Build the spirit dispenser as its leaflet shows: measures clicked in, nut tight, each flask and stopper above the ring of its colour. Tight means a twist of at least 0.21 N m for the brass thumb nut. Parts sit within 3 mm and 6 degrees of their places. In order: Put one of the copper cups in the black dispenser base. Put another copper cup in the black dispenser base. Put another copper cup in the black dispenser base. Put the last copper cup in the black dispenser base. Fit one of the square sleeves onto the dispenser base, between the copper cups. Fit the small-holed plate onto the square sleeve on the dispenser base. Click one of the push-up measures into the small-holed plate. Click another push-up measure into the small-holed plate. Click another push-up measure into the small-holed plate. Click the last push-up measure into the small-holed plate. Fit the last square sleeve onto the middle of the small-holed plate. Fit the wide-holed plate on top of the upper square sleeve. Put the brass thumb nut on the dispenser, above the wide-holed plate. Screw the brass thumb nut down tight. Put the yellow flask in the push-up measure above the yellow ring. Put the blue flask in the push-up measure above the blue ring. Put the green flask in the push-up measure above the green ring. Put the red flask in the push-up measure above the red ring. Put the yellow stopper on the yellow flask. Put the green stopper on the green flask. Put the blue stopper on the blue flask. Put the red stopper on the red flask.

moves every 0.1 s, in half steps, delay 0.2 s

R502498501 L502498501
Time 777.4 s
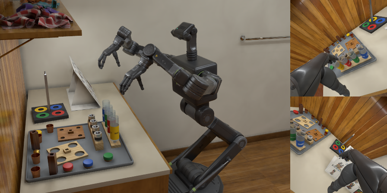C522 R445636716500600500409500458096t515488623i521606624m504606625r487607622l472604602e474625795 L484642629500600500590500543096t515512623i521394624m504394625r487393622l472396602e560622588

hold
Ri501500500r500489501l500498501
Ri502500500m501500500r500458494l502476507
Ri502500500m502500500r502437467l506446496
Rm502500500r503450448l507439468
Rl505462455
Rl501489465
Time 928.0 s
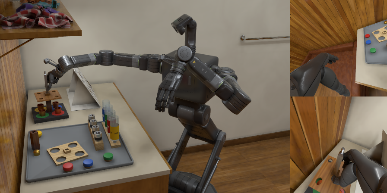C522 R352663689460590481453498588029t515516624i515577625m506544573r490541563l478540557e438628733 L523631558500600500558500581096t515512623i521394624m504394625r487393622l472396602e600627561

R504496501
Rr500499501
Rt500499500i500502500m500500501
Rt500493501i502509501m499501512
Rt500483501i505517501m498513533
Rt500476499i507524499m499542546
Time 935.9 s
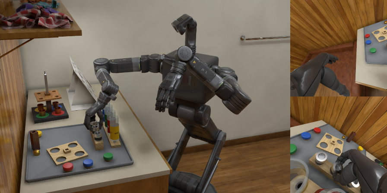C522 R436689608507599485409500458029t515524624i523568625m506568625r490540563l479539556e435635703 L523631558500600500558500581096t515512623i521394624m504394625r487393622l472396602e600627561

Rm500487495r500500497l500500498
hold
R502494500r500501497l500501498
R502472500
R502442502
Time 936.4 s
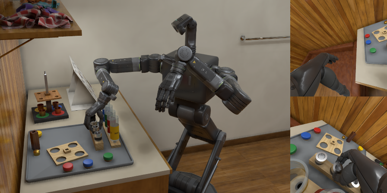C522 R436689608507599485409500458029t515523624i523568625m506567625r490540559l479540553e435635703 L523631558500600501558499581096t515512623i521394624m504394625r487393622l472396602e600627561

R495412503e497462508
R486396510r499501499l500501499e498456514
R466400523500502500500e500462526
R443412537500504500500e501470541
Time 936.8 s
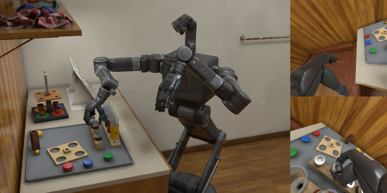C522 R436679609507598484409500458029t515523624i523568625m506567625r490541557l479541552e434631704 L523631558500600500558500581096t515512623i521394624m504394625r487393622l472396602e600627561

R426430550500506500500r500502499
R421438558500506500500
R422444564500508500500
R423448568500510500500
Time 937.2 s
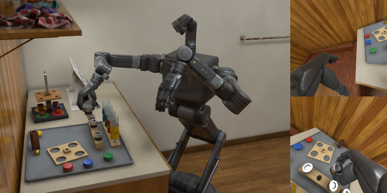C522 R425662615507598484408500460029t515523624i523568625m506567625r490542556l478542551e434624711 L523631558500600501558500581096t515512623i521394624m504394625r487393622l472396602e600627561

R425448570500512500500
R429448573500514502500
R432450578500516502500
R434450580500516502500e509490540
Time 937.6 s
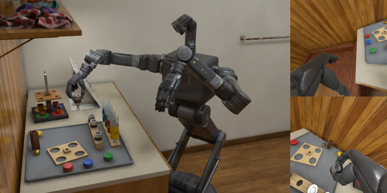C522 R409652628506598484406500466029t515523624i523568625m506567625r490543556l478542551e436623722 L523631558500600501558499581096t515512623i521394624m504394625r487393622l472396602e600627561

R436450580500516500500e508490536
R435452582502516500500e511492530
R439454585502516500500e511496528
R440452587500516500500
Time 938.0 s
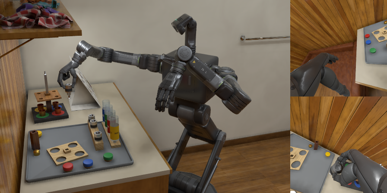C522 R395642644504598483403500476029t515523624i523568625m506567625r490543556l478542551e438622730 L523630558500600500558500581096t515512623i521394624m504394625r487393622l472396602e600626561

R442454588500516500500
R444454590500516502500
R446458592502516502500
R446460592502516500500
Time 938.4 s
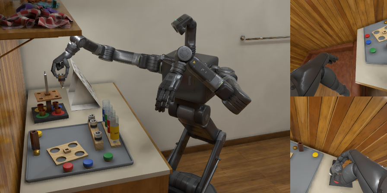C522 R382633662503598483401501487029t515523624i523568625m506567625r490543556l478542551e440621735 L523631558500600500558499581096t515512623i521394624m504394625r487393622l472396602e600627561

R445462594500514500500
R445468594500512500500
R443478598500512502500
R439494593502512502500
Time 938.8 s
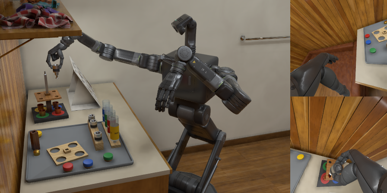C522 R370626680501598483400501498029t515523624i523568625m506567625r490543556l478542551e440620738 L523631558500600500558500581096t515512623i521394624m504394625r487393622l472396602e600627561

R434520578502510502500t502529491
R432548555502508502500
R432572527500506502500e494504485
R435582503500504502500e488502474
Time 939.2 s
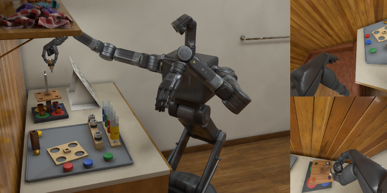C522 R357625699500599483400500505029t515523624i523568625m506567625r490543556l478542551e441619738 L523631558500600500558500581096t515512623i521394624m504394625r487393622l472396602e600627561

R443578480
R453572468
R463562465
R471550469
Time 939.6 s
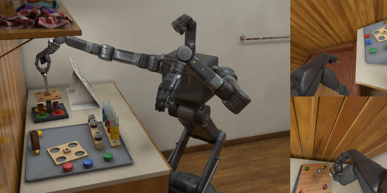C522 R344641701499598483400501508029t515523624i523568625m506567625r490543556l478542551e439620733 L523630558500600500558500581096t515512623i521394624m504394625r487393622l472396602e601627561

R478534476
R485522481
R493508491
R501502496
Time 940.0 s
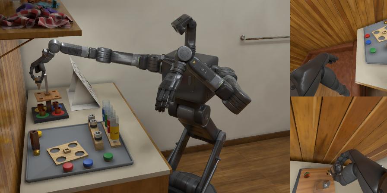C522 R336653695499599483400500508029t515523624i523568625m506567625r490543556l478542551e436621721 L523631558500600500558499581096t515512623i521394624m504394625r487393622l472396602e601627561

R504498501
hold
R504498501
hold
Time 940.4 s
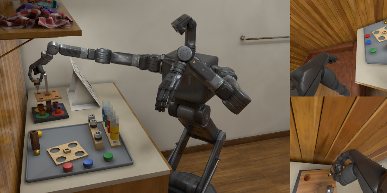C522 R335654694498599483400500508029t515523624i523568625m506567625r490543556l478542551e436622720 L523631558500600500558500581096t515512623i521394624m504394625r487393622l472396602e601627561

hold
hold
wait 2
R506494499
hold
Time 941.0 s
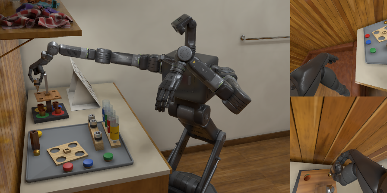C522 R335654694498599483400500508029t515523624i523568625m506567625r490543556l478542551e436622720 L523631558500600500558499581096t515512623i521394624m504394625r487393622l472396602e601627561

hold
hold
R506504501498500500500
R508510503
R507516505498500500500
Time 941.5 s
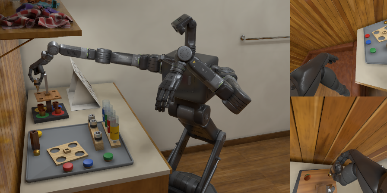C522 R336654694498598483400500508029t515523624i523568625m506567625r490543556l478542551e436622721 L523631558500600500558499581096t515512623i521394624m504394625r487393622l472396602e601627561

R506516503
R504516501
R504518499
R504522501
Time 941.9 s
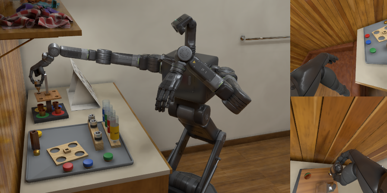C522 R336657695499598482400500508029t515523624i523568625m506567625r490543556l478542551e436624723 L523631558500600500558500581096t515512623i521394624m504394625r487393622l472396602e601627561

R504522501
R502522502
R502520500
R504518501
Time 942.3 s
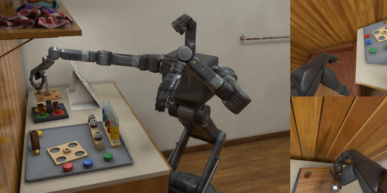C522 R336662694499598482400500508029t515523624i523568625m506567625r490543556l478542551e436626725 L523631558500600500558499581096t515512623i521394624m504394625r487393622l472396602e601627561

R504514499
R504508501
hold
hold
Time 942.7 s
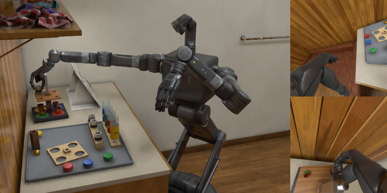C522 R336667695499598482400500508029t515523624i523568625m506567625r490543556l478542551e436628725 L523631558500600500558499581096t515512623i521394624m504394625r487393622l472396602e601627561

hold
R502500500499500496500t504538484i498480493m499482492
R502506500497500493500t505540483i498479493m499481492
R500512500497500491500t505542482i497478493m499479491
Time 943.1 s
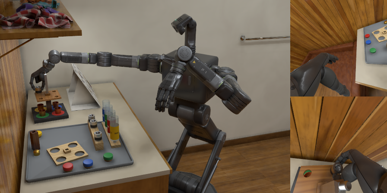C522 R336667695499598482400500508029t515523624i524568625m506567625r490543556l478542551e436628725 L523631558500600500558500581096t515512623i521394624m504394625r487393622l472396602e601627561

R502516502499500494500
R502520500
R502526500
R502528500
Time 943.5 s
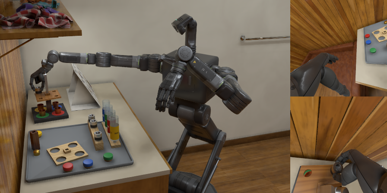C522 R336668695503598480400505508028t514524624i523568625m505567625r490543556l478542551e435627719 L523631558500600500558500581096t515512623i521394624m504394625r487393622l472396602e601627561

R502530500
hold
hold
R500520498
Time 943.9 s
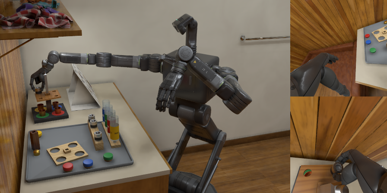C522 R336669695502598479400504508028t515525624i523568626m505567625r490543556l478542551e435628719 L524631558500600500558500581096t515512623i521394624m504394625r487393622l472396602e600627561

R502510498
R502500498504500503500
R507490497505500507500
R507482497505500507500
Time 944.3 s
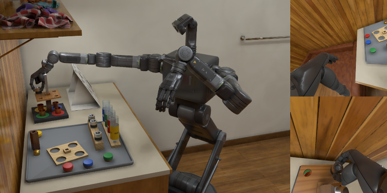C522 R336669695503598480400505508028t514525624i523568626m505567625r490543556l478542551e435628719 L523631558500600500558500581096t515512623i521394624m504394625r487393622l472396602e600627561

R507476497
hold
R506486501
hold
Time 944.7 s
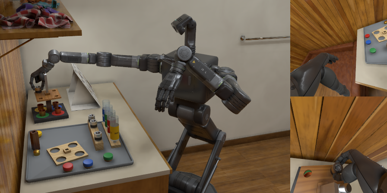C522 R336666694499598482400501508028t514524624i523568626m505567625r490543556l478542551e436628724 L523631558500600500558499581096t515512623i521394624m504394625r487393622l472396602e601627561

R504492501
hold
hold
hold
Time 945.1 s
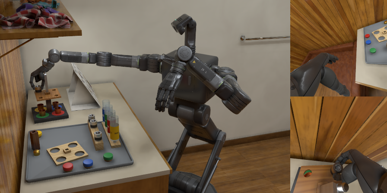C522 R336666695499598482400501508028t514524624i523568626m505567625r490543556l478542551e436627725 L523631558500600500558500581096t515512623i521394624m504394625r487393622l472396602e601627561

R504504501
R506510503
R506508503
hold
hold
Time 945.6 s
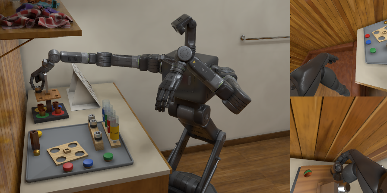C522 R336667695499598482400501508028t514524624i523568626m505567625r490543556l478542551e436628725 L523631558500600500558499581096t515512623i521394624m504394625r487393622l472396602e601627561

hold
R504496501t503523494i499488497m500489496
R504496501500498500500t500499500i500499500m500499500
Ri500501500m500501500
Rt500499500i500502500m500502500
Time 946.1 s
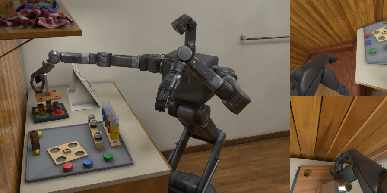C522 R336668695499598482400501508029t514523625i524568626m505567625r490543556l478542551e436628725 L523631558500600500558500581096t515512623i521394624m504394625r487393622l472396602e601627561

R504494499t500499500i500502500m500502500
Ri500503500m500502500
Rt500494499i500507499m500508499r500498504l500499503
Rt501490499i500511499m501512499r500499504
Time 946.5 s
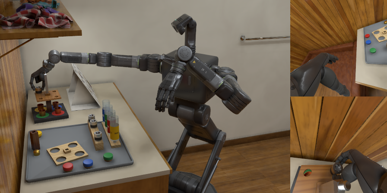C522 R336667695499598482400501508034t514521625i524571626m505570626r490543556l478542551e436628725 L523631558500600500558500581096t515512623i521394624m504394625r487393622l472396602e601627561

Rt501492500i500508500m501509500r500498507l501498506
Rt501496500i500504500
Rr500500503l500500503
R504480501t500501500r500500502l500500502
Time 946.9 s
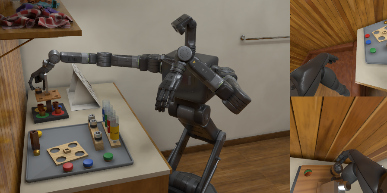C522 R336667695499598482400501508054t515512624i524581625m506581625r490541562l479540556e436628725 L523631558500600500558499581096t515512623i521394624m504394625r487393622l472396602e601627561

R504452501r500500502
R507420507502498500500e501464492
R515398517506494501500r500500501l500500501
R527386529508492501500
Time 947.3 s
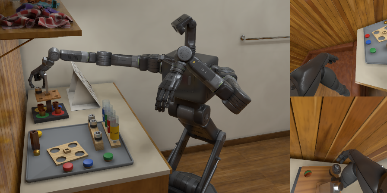C522 R336662695499598482400501508053t515513624i524581625m506581625r490541565l478539559e436627724 L523631558500600500558499581096t515512623i521394624m504394625r487393622l472396602e601627561

R539386533508492499500
R553396521508492499500
R568406493508490499500
R579428463508490499500
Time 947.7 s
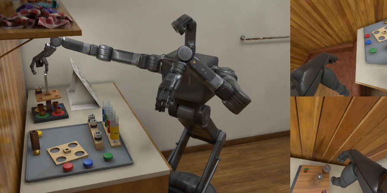C522 R343638701500599487400500502053t515513624i524581625m506581625r490541565l478540559e438618728 L523631558500600500558500581096t515512623i521394624m504394625r487393622l472396602e600627561

R584454433508490499500
R586482415510490500500
R583504407510490500500e499504504
R581520406508490499500e500502502
